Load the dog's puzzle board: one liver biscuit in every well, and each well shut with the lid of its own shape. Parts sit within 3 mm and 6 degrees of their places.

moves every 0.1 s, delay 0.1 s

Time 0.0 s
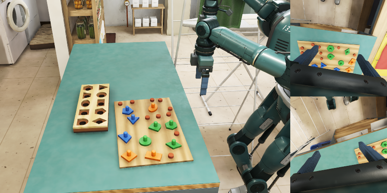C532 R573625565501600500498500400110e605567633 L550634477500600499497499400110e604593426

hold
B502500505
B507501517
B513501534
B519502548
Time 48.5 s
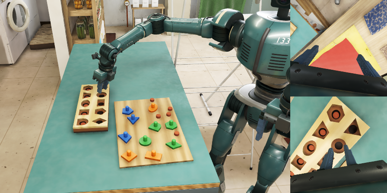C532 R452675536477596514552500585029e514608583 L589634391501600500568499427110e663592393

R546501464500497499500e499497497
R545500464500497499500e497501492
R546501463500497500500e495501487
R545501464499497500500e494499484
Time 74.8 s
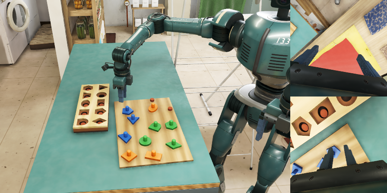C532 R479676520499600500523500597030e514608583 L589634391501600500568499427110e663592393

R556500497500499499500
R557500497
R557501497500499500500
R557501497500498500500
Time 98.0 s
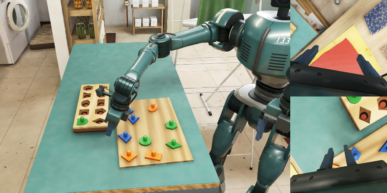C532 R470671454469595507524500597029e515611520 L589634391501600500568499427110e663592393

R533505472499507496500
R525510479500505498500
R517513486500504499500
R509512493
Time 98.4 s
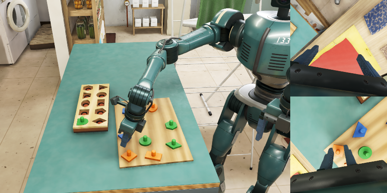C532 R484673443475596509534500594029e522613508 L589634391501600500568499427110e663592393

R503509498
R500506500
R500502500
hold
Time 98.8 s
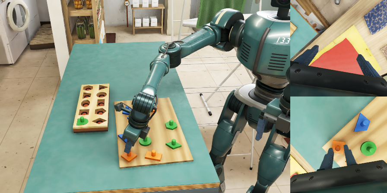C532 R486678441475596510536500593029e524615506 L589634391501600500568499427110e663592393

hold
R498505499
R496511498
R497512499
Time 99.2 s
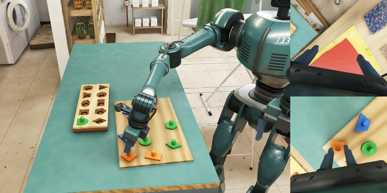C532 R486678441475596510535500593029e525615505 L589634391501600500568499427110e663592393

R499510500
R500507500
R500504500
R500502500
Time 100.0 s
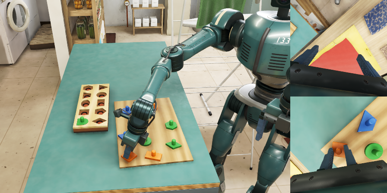C532 R485683440475596509535500594027e526618504 L589634391501600500568499427110e663592393

hold
hold
hold
R499490500
R498479502
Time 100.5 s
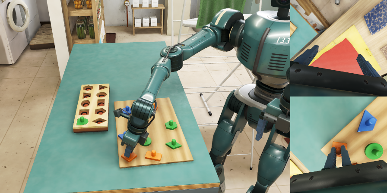C532 R485683440475597509535501594014e526618504 L589634391501600500568499427110e663592393

R493470508501498499500
R486469516501496499500
R476475527500491500500
R468485537500486500500
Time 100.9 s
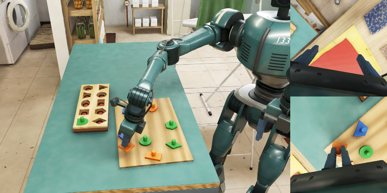C532 R482672444476597509533500595014e521612509 L589634391501600500568499427110e663592393

R463494542500484499500
R463498541500483499500
R464500541500483500500
R463500542500483500500
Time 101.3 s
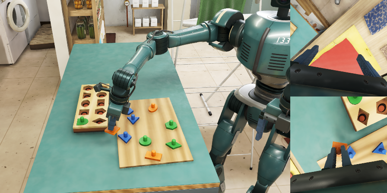C532 R467668461475597503510500600014e512610528 L589634391501600500568499427110e663592393

R463500542500483500500
R464500541500483500500
R465501542500483500500
R465501542500483500500
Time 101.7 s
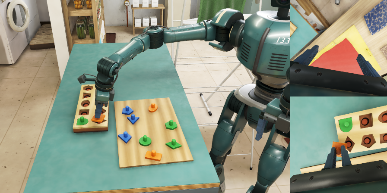C532 R451668480475597496484500599014e508610543 L589634391501600500568499427110e663592393

R468502538500485500500
R471504534500486500500
R478509526500489500500
R485513518500492500500
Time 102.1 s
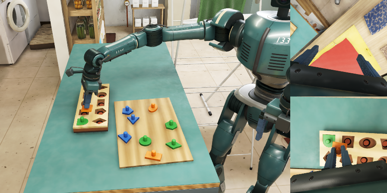C532 R437669497477597490461500592014e508611550 L589634391501600500568499427110e663592393

R492513509
R497510503
R500505500
hold
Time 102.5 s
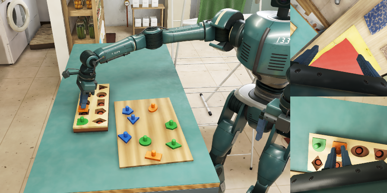C532 R432674502477597488455500589014e508613549 L589634391501600500568499427110e663592393

hold
R500505500500499500500
R500509500
R500509500
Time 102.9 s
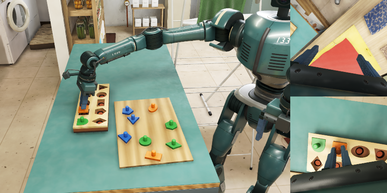C532 R432675502477597488454500589014e508614549 L589634391501600500568499427110e663592393

R500507499
R500506499
R500505500
hold
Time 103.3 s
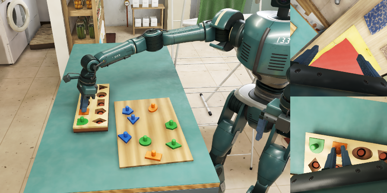C532 R432679502477597488454500589014e508616547 L589634391501600500568499427110e663592393

hold
R500501500501500500510
R500501500501500500507
hold
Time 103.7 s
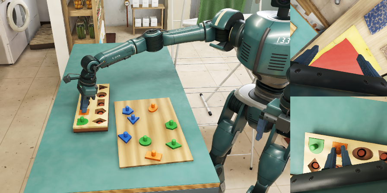C532 R432679502477597488454500589014e508616547 L589634391501600500568499427110e663592393

hold
R500494500500501500508
R500483500
R507480502500501500500
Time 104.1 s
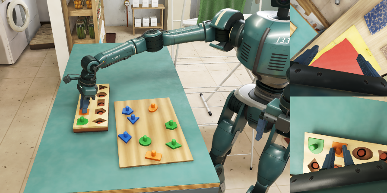C532 R432678502477597489455500589027e508615547 L589634391501600500568499427110e663592393

R520486505500501500500
R530491508500502500500
R539495509500502500500
R547498509500502500500e506491544
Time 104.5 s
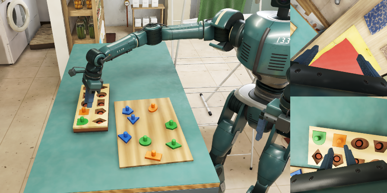C532 R440672504477597489456499590029e508612561 L589634391501600500568499427110e663592393

R552500511500502500500
R555500512500503500500
R557500513500503499500
R557500512500503499500
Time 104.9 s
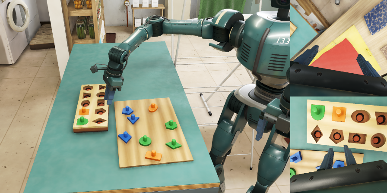C532 R463671508475596490460499592029e512609579 L589634391501600500568500427110e663592393

R558500512500503500500
R558501512500503500500
R555502512500502499500
R551503511500502499500
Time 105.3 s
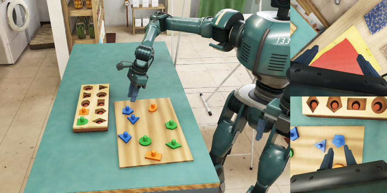C532 R489671514475596491464499593029e518608592 L589634391501600500568499427110e663592393

R541507509500502499500
R531512506500502499500
R518513504
R508512501
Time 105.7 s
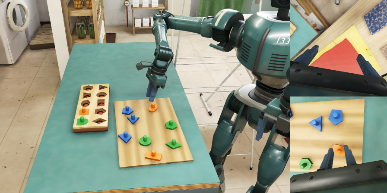C532 R507674518475597492467500594029e521608597 L589634391501600500568499427110e663592393

R502509500
hold
R500500500
hold
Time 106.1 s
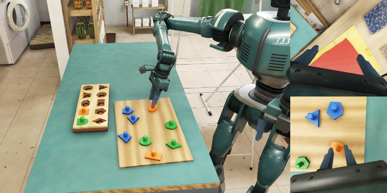C532 R510678518476597492467500594029e521609596 L589634391501600500568499427110e663592393

hold
R500504500
R500510500
R500513499
R500512499
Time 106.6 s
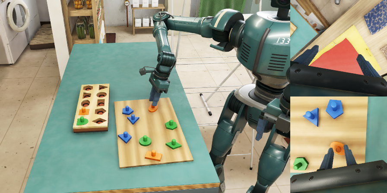C532 R510680518476597492467500594029e521610596 L589634391501600500568499427110e663592393

R500509500500500501500
R501505501
R500502500
R500501500
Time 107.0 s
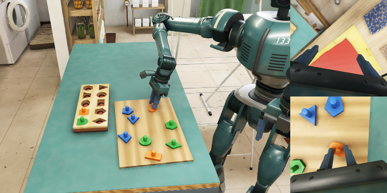C532 R510684518475597492467500594029e520611595 L589634391501600500568499427110e663592393

hold
R500500500500500500482
R500500500
hold
hold
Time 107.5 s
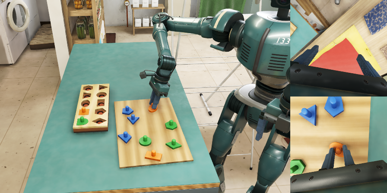C532 R510684518475597492467500594019e520611595 L589634391501600500568499427110e663592393

hold
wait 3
R500490500
R498479500
R491471500500499499500
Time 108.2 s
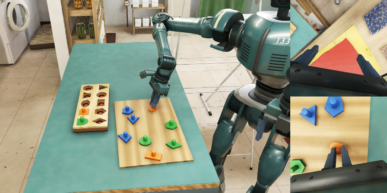C532 R510682518475597492467500594015e520611595 L589634391501600500568499427110e663592393

R481469501500498499500
R466475500500496500500
R454483500500493500500
R448492500500491500500
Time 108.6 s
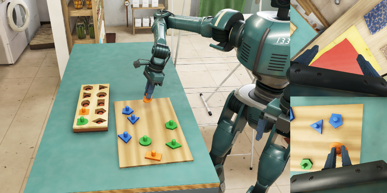C532 R501670518476597491464500593015e522608598 L589634391501600500568499427110e663592393

R446498501500491500500e493497492
R446500501500491500500
R447500500500491501500
R447501500500491501500
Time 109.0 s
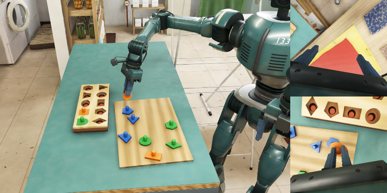C532 R477668518478597487451500587015e519607594 L589634391501600500568499427110e663592393

R447501501500491500500
R446500501500491500500
R447501500500491501500
R452503500500492501500
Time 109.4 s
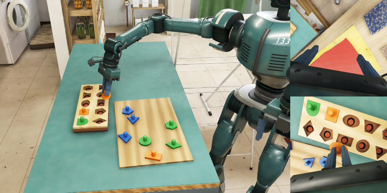C532 R453668519480597484440501580015e514608584 L589634391501600500568499427110e663592393

R457506500500492500500
R467510500501494500500
R478514500501496501500
R489514500
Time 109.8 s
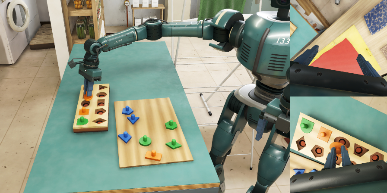C532 R434670519482597482431501573015e509611567 L589634391501600500568499427110e663592393

R496511500
hold
hold
hold
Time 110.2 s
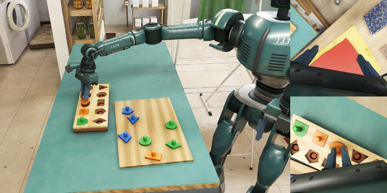C532 R431674519481597482430500572015e508613562 L589634391501600500568499427110e663592393

R501505500500497500500
R501510500500495500500
R500510500
R500508500
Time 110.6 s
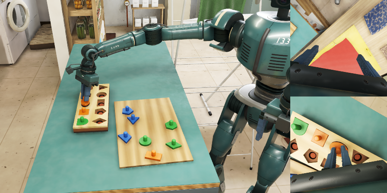C532 R431677519482597481427500569015e508614562 L589634391501600500568499427110e663592393

R500506500
R500504500
R500502500
hold
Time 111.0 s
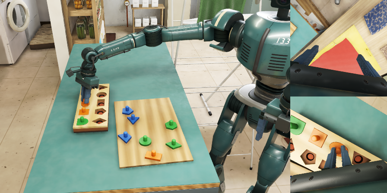C532 R431679519482597481427500569015e508615561 L589634391501600500568499427110e663592393

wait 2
R500501500500500499510
R500499500500499499515
R500491500
R502482498
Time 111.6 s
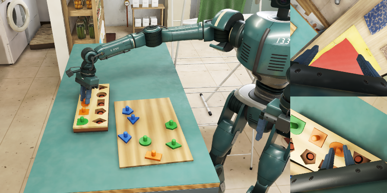C532 R431679519483597481427500568029e508615560 L589634391501600500568499427110e663592393

R511481488
R522486476
R531491467
R536496462500499500500
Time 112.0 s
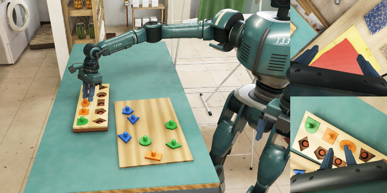C532 R438672512483597481427500568030e509612565 L589634391501600500568499427110e663592393

R538499460e500495501
R539500459500499500500
R539500459
R539500459500499500500
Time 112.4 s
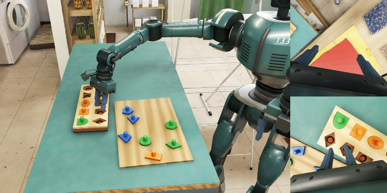C532 R455671494483597481426500567030e509610566 L589634391501600500568499427110e663592393

R538500460
R538500460499499500500
R535502463
R531504468500499500500
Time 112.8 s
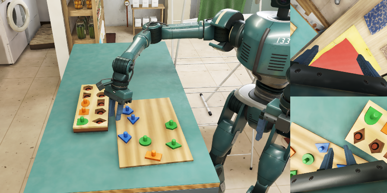C532 R472671476483597480425500566030e508610558 L589634391501600500568499427110e663592393

R525509474
R517513482
R508513492
R503510497
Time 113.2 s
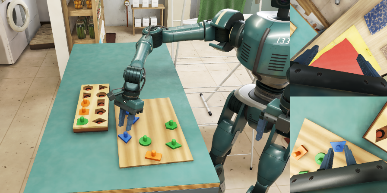C532 R481676466483597481424500565030e508612550 L589634391501600500568499427110e663592393

R500505499
hold
hold
hold
R499506500
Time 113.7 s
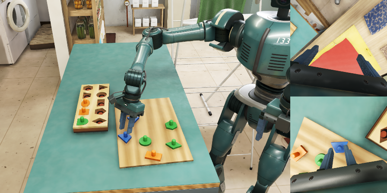C532 R482678466483597480424500565030e508614549 L589634391501600500568499427110e663592393

R498511500e500501497
R499513499
R500510499
R500507500
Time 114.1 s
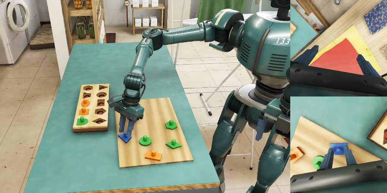C532 R481682466483597480424500565030e508614548 L589634391501600500568499427110e663592393

R500504500
R500502500
hold
R500500500500499500482
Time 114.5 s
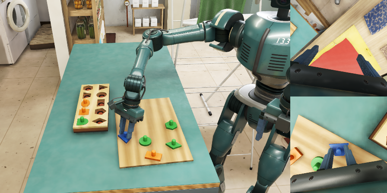C532 R481684466483597480424500565030e508615548 L589634391501600500568499427110e663592393

hold
hold
hold
hold
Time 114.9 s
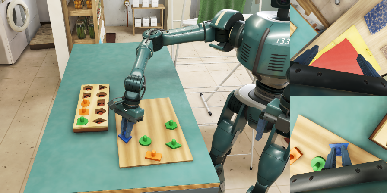C532 R481684466483597480424500565015e508615548 L589634391501600500568499427110e663592393

hold
R500500500500500500497
R500500500500500500497
R500500500500500500497
R500500500500500500497
R500500500500500500497
R500500500500500500497
R500500500500500500497
R500500500500500500497
R500500500500500500497
R500500500500500500497
R500498500500500500497
R500489500500500500497
R498479502500501500497
R493471509500502500497
R486467519500503500497
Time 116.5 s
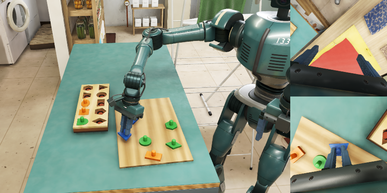C532 R481679466483597480424500565015e508613549 L589634391501600500568499427110e663592393

R476475532500507500497
R468486543500510499497
R466495547500511499497
R464499548500512500500
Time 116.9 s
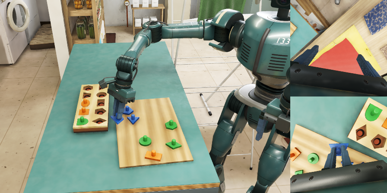C532 R471668479482597482431500572015e508609559 L589634391501600500568499427110e663592393

R464501548500513500497
R465500548500512500497
R466500548501512500497e504495518
R465500549501512501497
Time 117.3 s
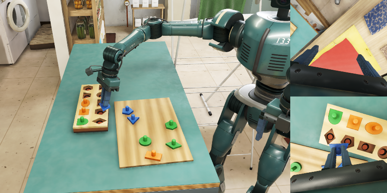C532 R455668501479597485445501584015e510609571 L589634391501600500568499427110e663592393

R465500547500512501497
R466501547500512500500
R468502544500511500500
R472504540501510500497
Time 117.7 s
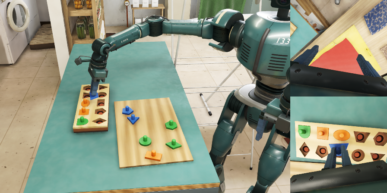C532 R440668522476597490462501592015e511608575 L589634391501600500568499427110e663592393

R478509531501508500497
R485513521500506501497
R492513510500503501500
R497510504
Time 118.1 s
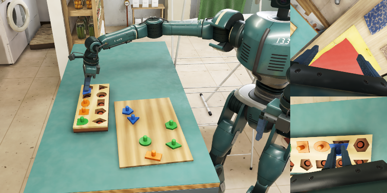C532 R430672536475597493474500597015e510610574 L589634391501600500568499427110e663592393

R499505500500500500497
R500502500500500500497
R501500500500500500497
R501500500500500500497
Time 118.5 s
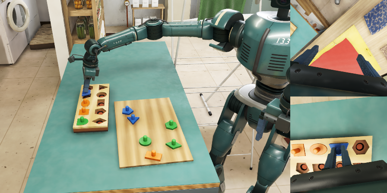C532 R429675537475597493474500597015e510611573 L589634391501600500568499427110e663592393

R500500500500500500497
R500501500500500500497
R500504499500500500497
R500508499500499500497
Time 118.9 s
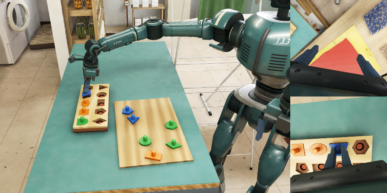C532 R429675537475597493474500597015e510611573 L589634391501600500568499427110e663592393

R500509500500499500497
R500507500500500500497
R500506500500500500497
R500504500
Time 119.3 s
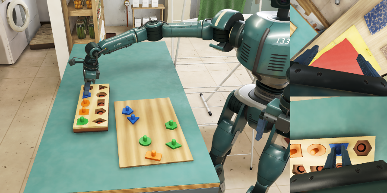C532 R429679537475597493474500597015e510613572 L589634391501600500568499427110e663592393

R500502500
hold
hold
R500500500500500500507
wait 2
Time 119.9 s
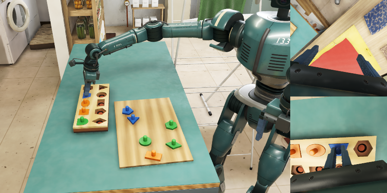C532 R429679537475597493474500596017e510613572 L589634391501600500568499427110e663592393

hold
R500495500500500500508
R500485499
R508481495
